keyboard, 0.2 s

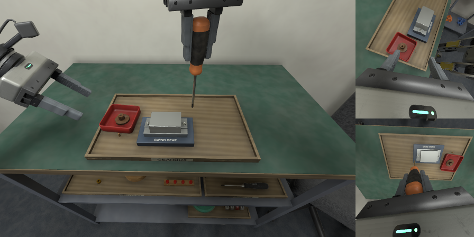R 37 122 290, 1 100 5, -97 2 -24, 29. L -233 239 281, 65 75 10, 16 0 -99, 75. Base. Head 3 46. Camera 377, 0 72 69, 100 0 0

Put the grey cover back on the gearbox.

R> a13 f13 s1 k2 q3 x10 L> a1
